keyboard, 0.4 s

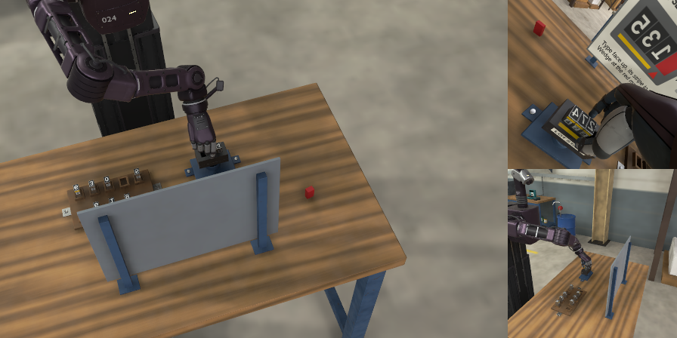R -137 1379 1039, -1 100 0, 32 1 -95, 21, tips 13 16 104, 13 62 105, 5 38 58, -8 34 51, -18 33 46. Base. Camera 1461, -1 82 58, 100 1 0

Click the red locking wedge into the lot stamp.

> r33 middle 0 -1 3 ring 0 0 2 little 0 -1 2
